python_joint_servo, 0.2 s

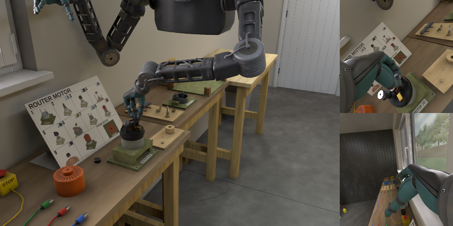R joints 7 27 28 142 49 -78 45, 475 -318 1425, 56 55 -62, 83 -40 39, 96, tips 15 -12 123, 21 106 124, 4 106 125, -13 107 122. L joints 56 22 -92 98 78 -48 -36, 346 -87 1024, 1 0 -100, 28 96 0, 13, tips 14 -31 124, 24 -58 126, 6 -60 125, -10 -42 57. Torso joints 755. Base. Camera 1327 596 1548, -81 -43 -40, -47 88 -1
right.servo_j([0.117, 0.469, 0.494, 2.472, 0.849, -1.357, 0.778])
right.gripper.move(0.096)
right.move_thumb(0.015, -0.012, 0.123)
right.move_index(0.021, 0.106, 0.124)
right.move_middle(0.004, 0.106, 0.125)
right.move_ring(-0.013, 0.107, 0.122)
left.servo_j([0.985, 0.388, -1.612, 1.711, 1.354, -0.841, -0.635])
left.gripper.move(0.013)
left.move_thumb(0.014, -0.031, 0.124)
left.move_index(0.024, -0.058, 0.126)
left.move_middle(0.006, -0.060, 0.125)
left.move_ring(-0.010, -0.042, 0.057)
torso.move(0.755)
base.move(0.000, 0.000, 0.000)

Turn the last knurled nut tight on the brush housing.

left.servo_j([1.021, 0.280, -1.601, 1.538, 1.631, -1.055, -1.157])
left.gripper.move(0.000)
left.move_thumb(0.017, -0.045, 0.119)
left.move_index(0.022, -0.048, 0.122)
left.move_middle(0.006, -0.052, 0.122)
left.move_ring(-0.010, -0.042, 0.056)
